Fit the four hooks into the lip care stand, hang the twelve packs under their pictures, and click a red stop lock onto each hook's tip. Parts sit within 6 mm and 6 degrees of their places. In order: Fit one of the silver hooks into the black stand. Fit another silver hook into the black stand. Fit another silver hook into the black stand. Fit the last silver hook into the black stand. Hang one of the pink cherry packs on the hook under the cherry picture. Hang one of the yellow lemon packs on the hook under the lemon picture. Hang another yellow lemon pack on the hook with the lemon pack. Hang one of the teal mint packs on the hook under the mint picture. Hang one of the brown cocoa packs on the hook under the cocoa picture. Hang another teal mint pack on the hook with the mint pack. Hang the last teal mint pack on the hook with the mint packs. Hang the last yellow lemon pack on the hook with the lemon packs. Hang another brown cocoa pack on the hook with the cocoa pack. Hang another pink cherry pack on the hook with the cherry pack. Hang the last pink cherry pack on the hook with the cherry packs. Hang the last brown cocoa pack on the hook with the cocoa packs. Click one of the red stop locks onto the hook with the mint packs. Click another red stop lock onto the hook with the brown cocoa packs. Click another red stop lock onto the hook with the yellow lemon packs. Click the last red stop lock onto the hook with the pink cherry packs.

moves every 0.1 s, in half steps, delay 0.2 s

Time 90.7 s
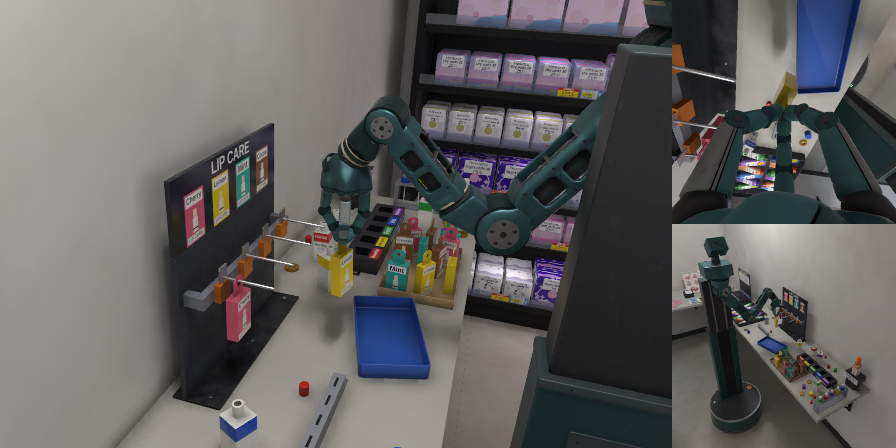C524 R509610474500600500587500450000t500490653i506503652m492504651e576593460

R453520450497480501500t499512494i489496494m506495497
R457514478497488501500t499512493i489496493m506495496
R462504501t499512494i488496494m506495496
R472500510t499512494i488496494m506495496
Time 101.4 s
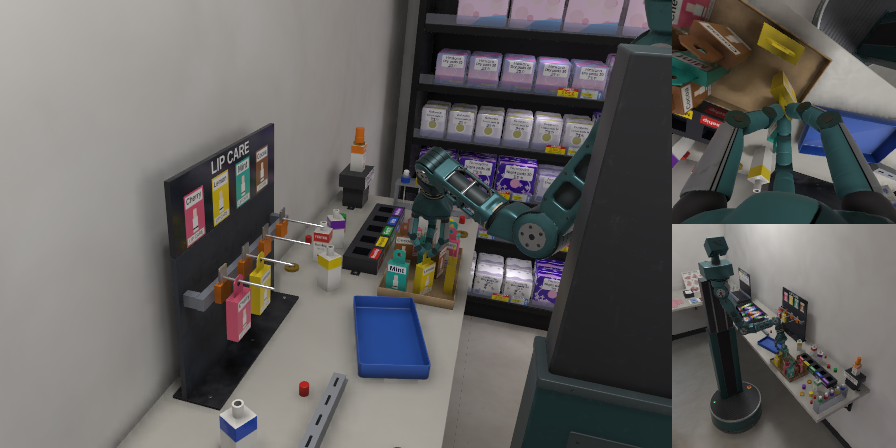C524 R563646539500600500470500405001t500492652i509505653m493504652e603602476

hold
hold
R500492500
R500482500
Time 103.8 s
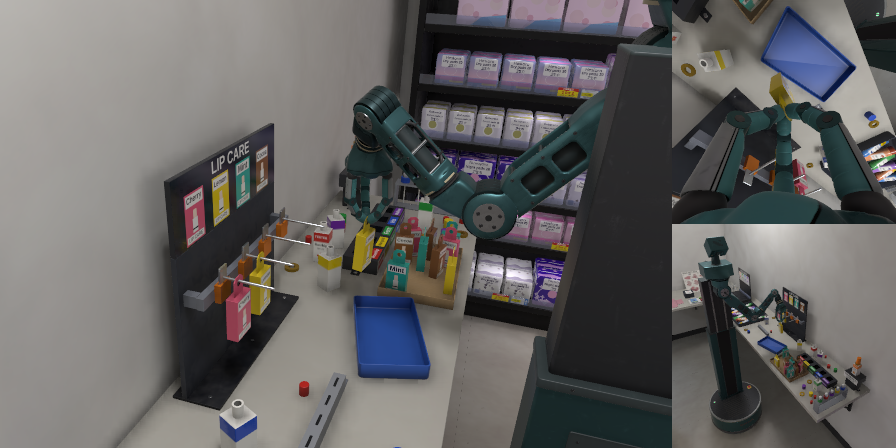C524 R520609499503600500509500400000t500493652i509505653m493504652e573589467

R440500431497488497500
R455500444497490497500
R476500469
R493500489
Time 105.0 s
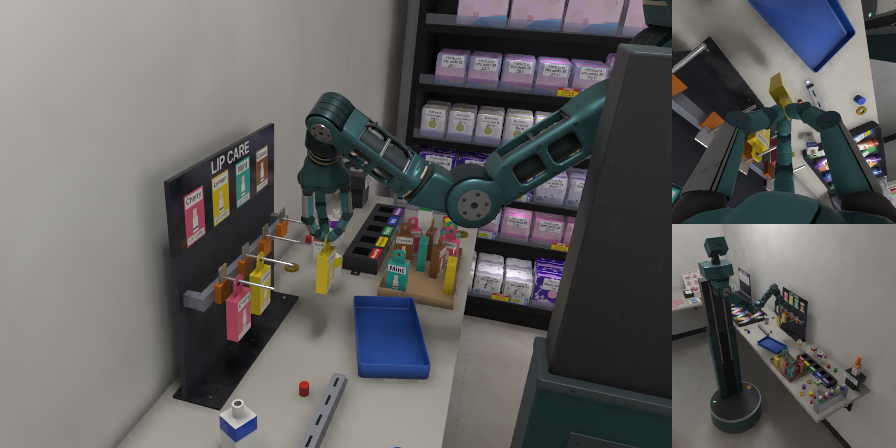C524 R502609477507600497523496403000t500493652i509505653m493504652e560580454

R496498486m510496494 B464500501
B479500500
hold
hold
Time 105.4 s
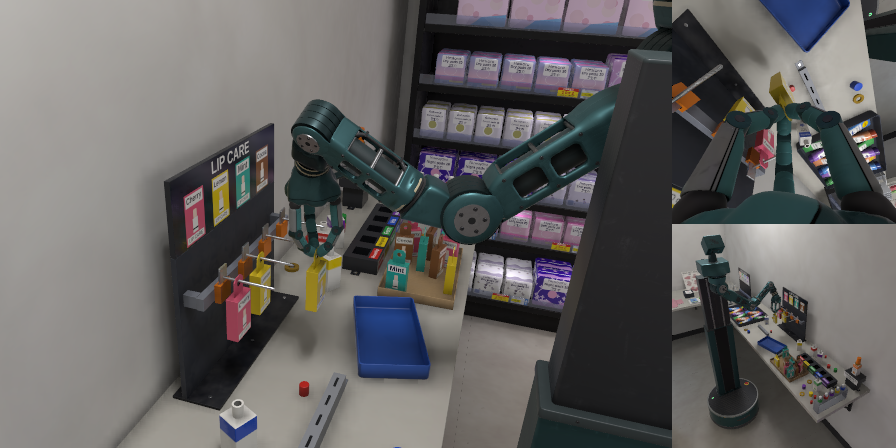C524 R497609460507600498523497403000t500493652i509505653m493504652e557579441

Ri486493492m510496495
Ri486493492m510496495
Rm510496494
Rm510496494
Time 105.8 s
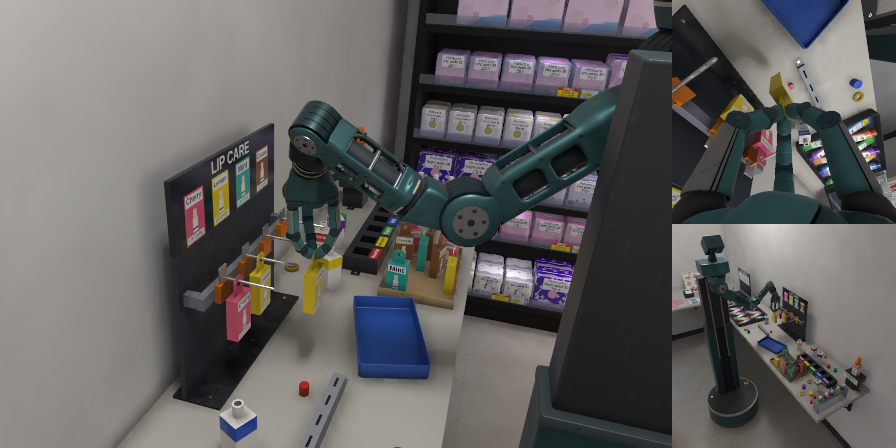C524 R497609462507600498523496403000t500493652i509505653m493504652e556579440

Rm510496494
Rm510496494
Rm510496494
Rm510496495
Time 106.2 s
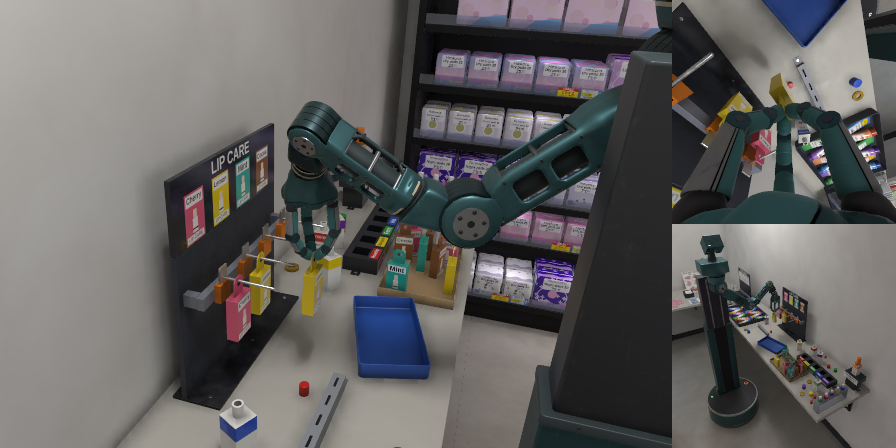C524 R496609459507600498523497403000t500493652i509505653m493504652e556579440

R491514503m510496495
R477538507m510496494
R474540511m510496494
R477520512m510496494
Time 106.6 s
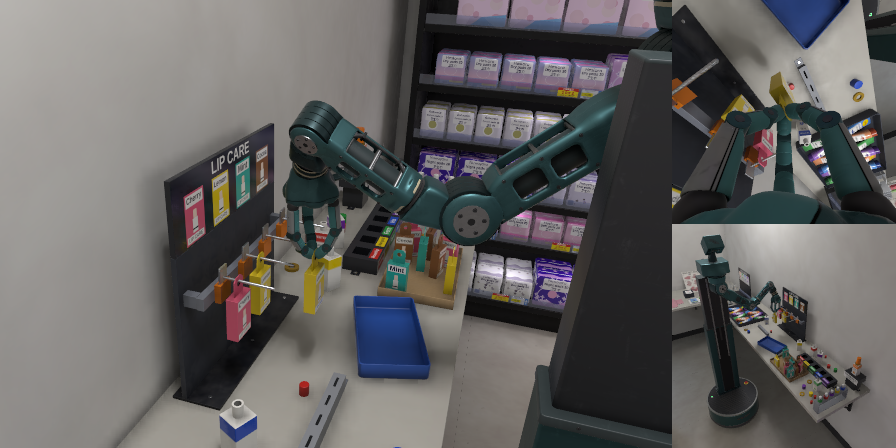C524 R496610461507600498523496403000t500493652i509505653m493504652e556579440

R487502508m510496494
R497498503m510496494
R501500498499500502500m510496495
Rm510496495
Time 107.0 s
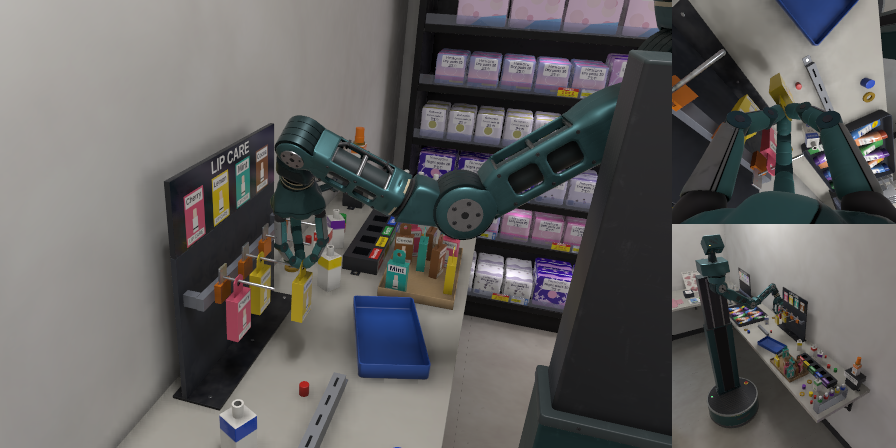C524 R491616463508600498523496403000t500493652i509505653m494504652e554577441

Ri486493491m510496494
Rt500507496i486493491m510496494
Rm510496494
Ri486493492m510497495
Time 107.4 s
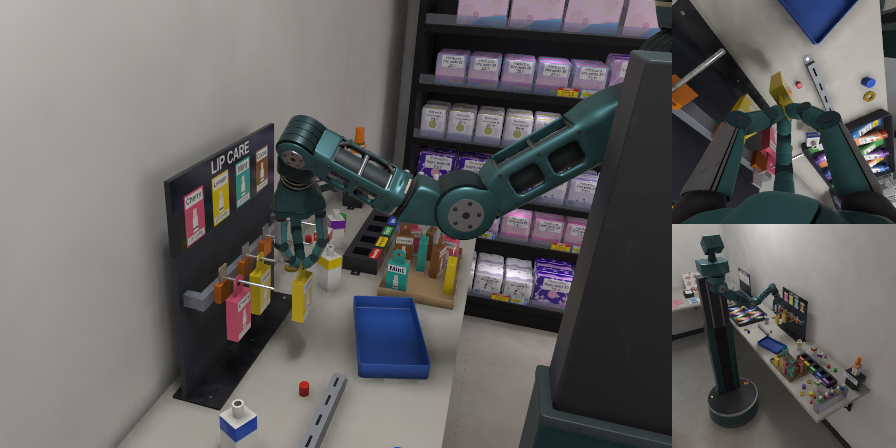C524 R491616463507600498523496403000t500493652i509505653m493504652e554577441

Ri486493492m510497495
R496498501501500498500i486493492m510497495
R487498502499500496500i486493492m510497495
R480498502499500496500i486493492m510497495
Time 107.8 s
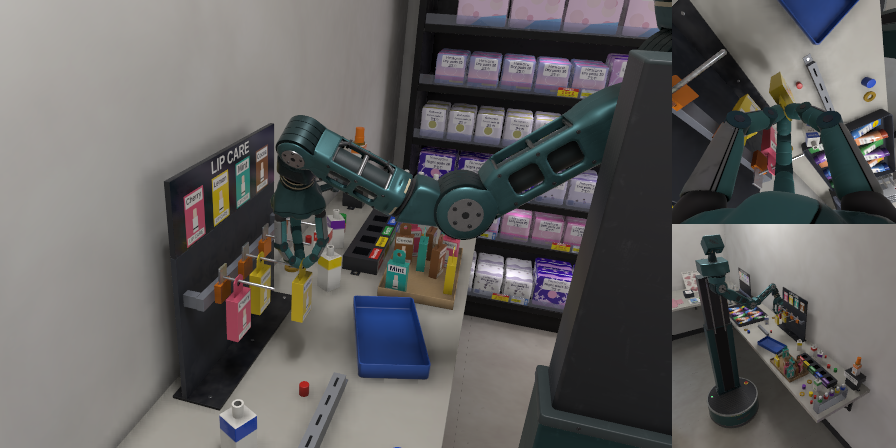C524 R491616463507600498523496403000t500493652i509505653m493504652e554577441

R482498505499500497500i486493492m510497495
R486496504i486493492m510497495
R488494505i486493492m510496495
R481494507i486493492m510497495
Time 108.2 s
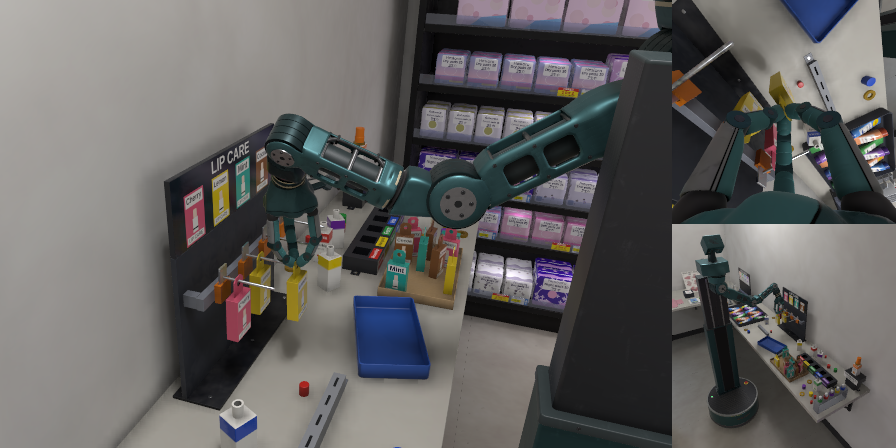C524 R488615464510599497523495403000t500493652i509505653m493504652e550572442

R470498509i486493492m510496495
R461498511i486493492m510497495
R458498512t500507497i486493492m510497495
R465500510i486493492m510497494
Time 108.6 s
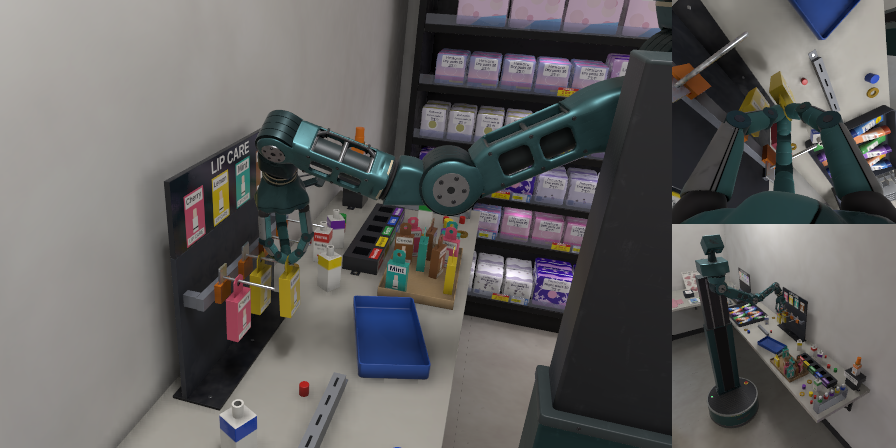C524 R483615465510599497523495403000t500493652i509505653m493504652e545563443

R479502506m510497494
R491502503m510497494
Ri486493492m510497495
Ri486493492m510497495
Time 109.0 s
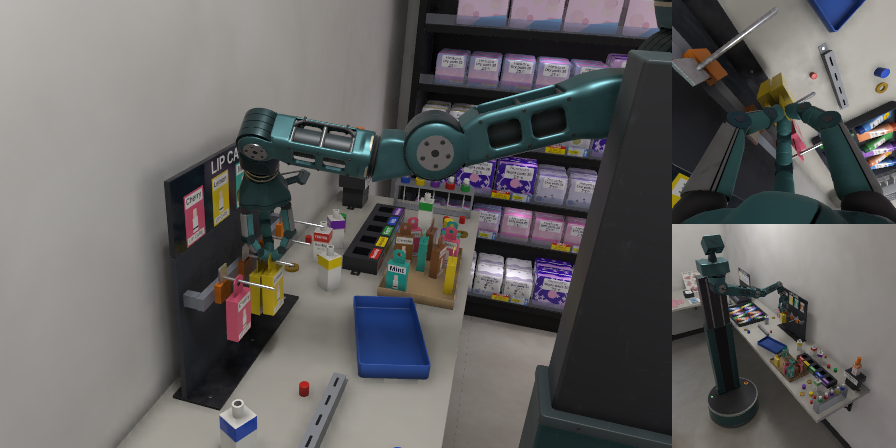C524 R477615467510599497523495403000t500493652i509505653m493504652e541554444

Ri486493492m510497495
Ri486493492m510497495
Rt500504498i491496495m506498497
Rt500501499i498499499m501500499
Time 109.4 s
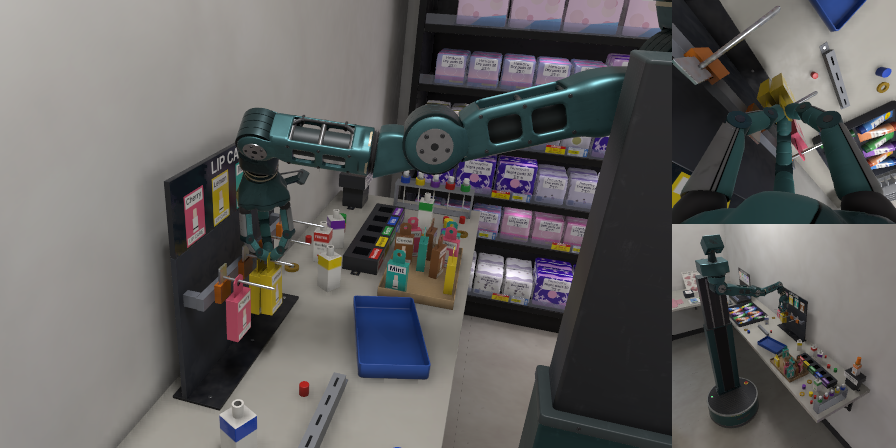C524 R476615467509600497523495403000t500493652i509505653m493504652e540553444

Rt500499500i501500500m499500500
Rt500499500i501501500m499501500
Rt500498500i502501500m498501500
Rt500497500i502501500m498501500
